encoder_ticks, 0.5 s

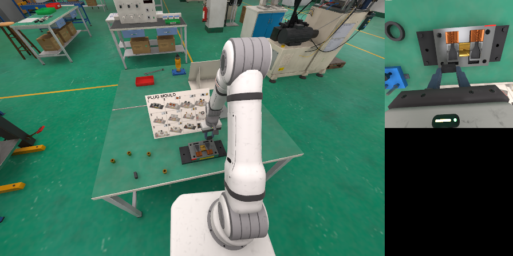R joints 1 35 120 0 25 -9, 511 -4 911, 1 0 -100, -15 99 0, 35. Torso joints 574. Base. Camera 0 144 1601, 64 -5 -76, -8 -100 0
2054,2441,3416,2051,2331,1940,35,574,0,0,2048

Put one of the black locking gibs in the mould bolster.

2032,2470,3405,2047,2312,1983,0,574,0,0,2048
